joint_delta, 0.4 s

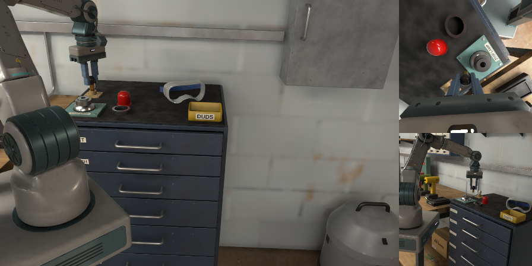R joints 81 -43 113 93 42 72 -80, 357 434 91, 0 0 -100, -97 -23 0, 23. Torso joints 543. Base. Camera -101 -628 425, 61 67 -43, 75 -66 3

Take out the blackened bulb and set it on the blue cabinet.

R579433550440544486481490
